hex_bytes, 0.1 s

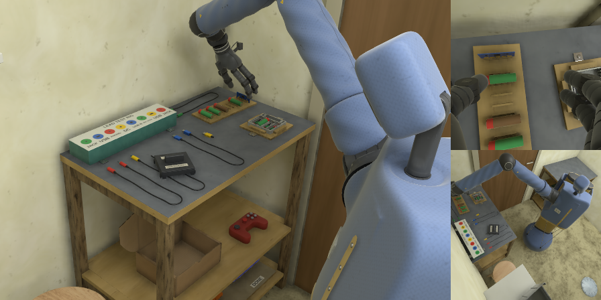R 107 762 1799, 43 88 20, 61 -12 -78, 104, tips 0 -65 176, 15 62 178, -15 62 178. Base. Camera 858, 3 50 87, 100 -6 0

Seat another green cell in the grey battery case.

82A77C82C87284B741501800800800800800800800800800800800800
